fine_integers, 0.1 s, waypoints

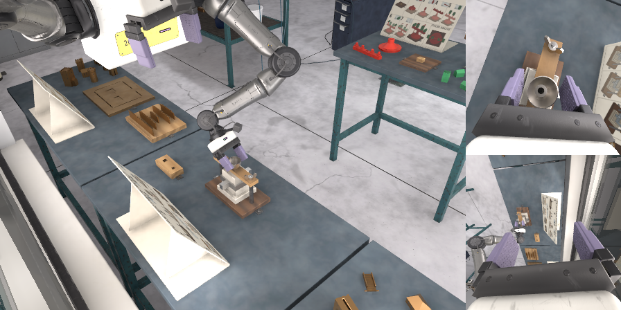R 580 -204 754, 9 10 -99, 9 -99 -9, 94. L 312 126 158, 71 9 -70, 12 -99 0, 62. Base. Camera 1166 -525 1016, -63 48 -61, 63 77 -6
57967,-20376,75358,-30389,-1260,-1383,9400,31165,12615,15816,-28455,-1645,-12007,6166,0,0,0

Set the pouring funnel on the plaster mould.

57998,-20382,75281,-30389,-1263,-1383,9400,29758,12481,17815,-28480,-1693,-12101,6166,-24,7,1
